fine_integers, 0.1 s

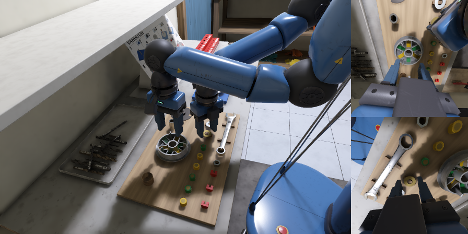R 413 196 35, 0 0 -100, 49 87 0, 43. L 472 318 119, 0 0 -100, -100 -5 0, 50. Base. Camera 164 693 544, 47 -62 -62, -84 -54 -9
41320,19611,3499,7956,30386,-27,4312,47203,31815,11887,-22699,21699,54,5046,0,0,0

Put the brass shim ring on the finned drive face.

41326,19686,3026,7941,30378,2,4261,47195,31819,11890,-22699,21700,50,5046,-7,6,0
